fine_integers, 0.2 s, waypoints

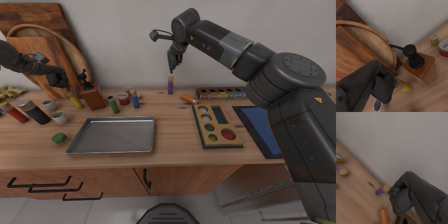R 686 -21 162, 0 0 -100, 98 21 0, 0, tips 21 44 80, 17 48 125, 6 44 74, -10 40 66, -22 39 60. L 594 474 121, 3 -1 -100, -100 0 -3, 0, tips 21 -44 80, 18 -44 123, 6 -43 74, -10 -40 67, -22 -38 60. Base. Head 0 37. Camera 140 -1 412, 71 0 -70, 0 -100 0
68644,-2117,16244,-19791,-24379,37,0,2074,4427,8031,1713,4812,12464,604,4379,7447,-988,3990,6586,-2199,3865,5979,59419,47393,12135,-22112,22089,-465,0,2122,-4380,8031,1778,-4436,12331,599,-4346,7425,-1039,-3970,6663,-2247,-3820,6015,0,0,0,0,6498

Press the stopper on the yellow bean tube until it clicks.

68793,-2018,16172,-19785,-24371,92,0,2070,4438,8037,1687,4784,12470,620,4328,7491,-1041,3968,6633,-2195,3866,5970,59314,47521,9693,-22236,22220,33,0,2122,-4399,7999,1376,-6661,12825,586,-4344,7444,-1038,-3971,6653,-2223,-3822,6028,-1,2,3,0,6498
